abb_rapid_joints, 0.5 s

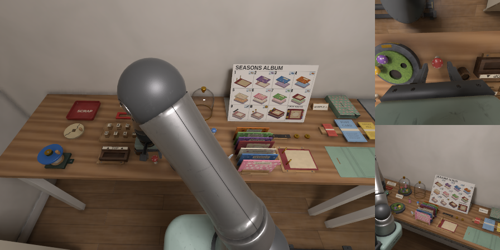R joints -52 38 -14 115 18 29 22, 391 299 66, 0 0 -100, -4 100 0, 48. Torso joints 562. Base. Head 0 52. Camera 8 150 767, 62 0 -78, 0 -100 0
MoveAbsJ [-51.6,38.3,-13.8,115.0,18.3,28.7,22.2], vmax, fine, tool0;
g_MoveTo 48.5;
Set_torso [562.3];
Set_base [0.0,0.0,0.0];
Set_head [0.0,51.6];

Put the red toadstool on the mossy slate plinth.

MoveAbsJ [-51.4,41.1,-13.5,114.6,20.4,26.7,24.5], vmax, fine, tool0;
g_MoveTo 8.5;
Set_base [0.0,0.1,0.0];
Set_head [-0.1,51.6];
